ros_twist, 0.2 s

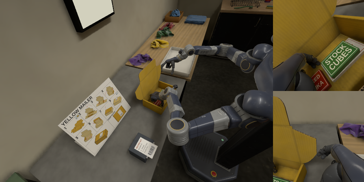R 590 -113 142, -1 62 -79, 100 -6 -5, 84, tips 15 -3 124, 24 96 125, 7 96 125, -10 40 66, -22 39 59. L 544 122 16, 1 -3 -100, -98 22 -1, 85, tips 14 5 124, 24 -95 126, 6 -94 124, -10 -41 64, -22 -40 58. Base. Camera 258 709 834, 44 -53 -72, -82 -57 -8

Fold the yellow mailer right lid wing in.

right_twist: {linear: {x: 0.034, y: 0.043, z: -0.005}, angular: {x: 0.20, y: 0.03, z: 0.81}}
right_gripper: {position: 0.084}
right_thumb: {thumb_x: 0.000, thumb_y: 0.000, thumb_z: 0.000}
right_index: {index_x: 0.000, index_y: 0.000, index_z: 0.000}
right_middle: {middle_x: 0.000, middle_y: 0.000, middle_z: 0.000}
right_ring: {ring_x: 0.000, ring_y: 0.000, ring_z: 0.000}
right_little: {little_x: 0.000, little_y: 0.000, little_z: 0.000}
left_twist: {linear: {x: 0.000, y: 0.000, z: 0.000}, angular: {x: 0.00, y: 0.00, z: 0.00}}
left_gripper: {position: 0.070}
left_thumb: {thumb_x: 0.000, thumb_y: 0.000, thumb_z: 0.000}
left_index: {index_x: 0.000, index_y: 0.000, index_z: 0.000}
left_middle: {middle_x: 0.000, middle_y: 0.000, middle_z: 0.000}
left_ring: {ring_x: 0.000, ring_y: 0.000, ring_z: -0.006}
left_little: {little_x: 0.000, little_y: 0.000, little_z: 0.000}
cmd_vel: {linear: {x: 0.000, y: 0.000}, angular: {z: 0.00}}
